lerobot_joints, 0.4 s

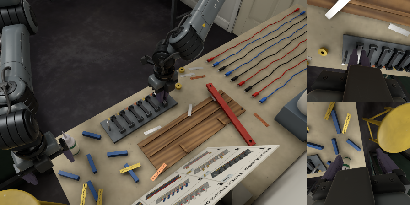R joints -3 -1 11 94 -3 -91 -17, 407 -312 104, 0 0 -100, 15 -99 0, 94. L joints 32 28 -81 90 -60 -47 141, 293 100 40, 0 -3 -100, 14 -99 3, 11. Torso joints 756. Base. Camera 747 -177 710, -53 28 -80, 47 88 0
{"right_j1.pos": -3.2, "right_j2.pos": -0.6, "right_j3.pos": 10.6, "right_j4.pos": 94.1, "right_j5.pos": -2.5, "right_j6.pos": -91.1, "right_j7.pos": -16.6, "right_grip.pos": 100, "left_j1.pos": 31.8, "left_j2.pos": 28.3, "left_j3.pos": -81.0, "left_j4.pos": 89.5, "left_j5.pos": -59.7, "left_j6.pos": -47.0, "left_j7.pos": 141.0, "left_grip.pos": 12, "t1.pos": 755.8, "forward.pos": 0.0, "left.pos": 0.0, "turn_left.pos": 0.0}

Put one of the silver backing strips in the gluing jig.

{"right_j1.pos": -3.2, "right_j2.pos": -0.6, "right_j3.pos": 10.7, "right_j4.pos": 94.1, "right_j5.pos": -2.5, "right_j6.pos": -91.1, "right_j7.pos": -16.6, "right_grip.pos": 100, "left_j1.pos": 31.5, "left_j2.pos": 28.1, "left_j3.pos": -81.4, "left_j4.pos": 88.3, "left_j5.pos": -58.0, "left_j6.pos": -46.8, "left_j7.pos": 139.4, "left_grip.pos": 23, "t1.pos": 755.8, "forward.pos": -0.2, "left.pos": 0.2, "turn_left.pos": 0.0}
